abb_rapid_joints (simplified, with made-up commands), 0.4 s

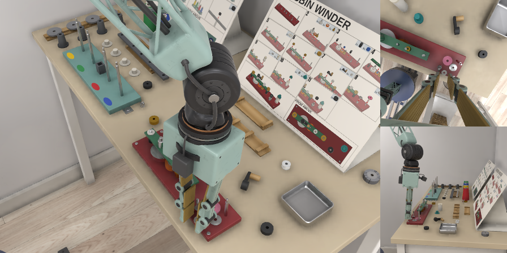R joints 35 40 103 -7 41 -45, 625 -454 866, -10 -3 -99, 26 -97 0, 28. Torso joints 57. Camera 358 -846 1602, 39 59 -71, 83 -56 -1
MoveAbsJ [35.3,40.2,103.1,-7.2,40.9,-44.6], v10, fine, tool0;
g_MoveTo 27.8;
Set_torso [57.4];

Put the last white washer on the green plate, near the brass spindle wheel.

MoveAbsJ [35.2,41.1,103.2,-7.2,40.1,-44.5], v30, fine, tool0;
g_MoveTo 17.7;
